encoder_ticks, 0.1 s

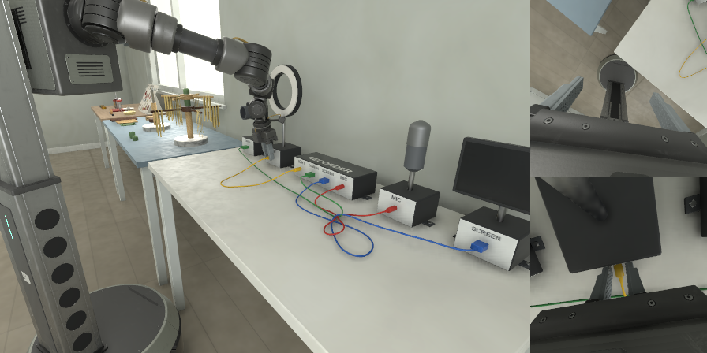R joints 68 41 -89 74 -64 -23 143, 599 -391 43, 22 -10 -97, -43 -90 0, 22. L joints 158 7 -127 119 -33 47 -156, 381 73 482, 0 0 -100, 0 -100 0, 110. Torso joints 824. Base. Camera -429 -1022 392, 79 50 -34, 53 -85 -1
2822,2519,1036,2888,1323,1784,3675,22,3840,2125,605,3401,1671,2586,279,110,824,0,0,2048

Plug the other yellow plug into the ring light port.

2828,2527,1042,2913,1304,1779,3694,28,3840,2125,605,3402,1671,2586,279,110,824,0,0,2048
